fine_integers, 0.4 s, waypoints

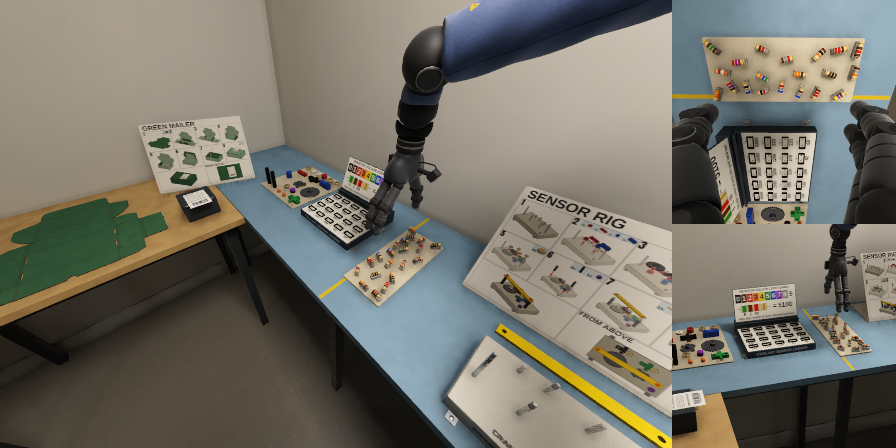R 670 -72 172, 0 0 -100, -73 69 0, 152, tips 0 -89 177, 15 87 179, -15 87 179. Camera 141 10 540, 77 13 -62, 16 -99 0
67008,-7175,17202,12457,-28837,-29,15230,0,-8909,17698,1517,8728,17852,-1517,8728,17852

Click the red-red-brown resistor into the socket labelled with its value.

65328,-7029,17263,12703,-28736,-48,12024,0,-7289,17644,1517,6792,17799,-1517,6792,17799
